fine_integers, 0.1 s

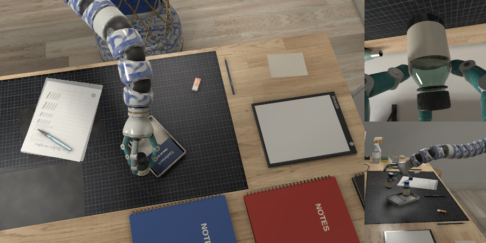R 1074 -29 892, 79 -17 -58, 48 76 44, 60, tips 0 -28 147, 34 21 150, -39 23 146. Camera 1312 61 1819, -35 6 -93, 16 99 1
107398,-2934,89218,8339,20380,2045,5965,0,-2796,14656,3396,2148,15029,-3904,2305,14614

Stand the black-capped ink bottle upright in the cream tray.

103040,-595,89011,10351,19425,1182,4455,0,-2357,14521,2694,1574,14851,-3926,2313,14617
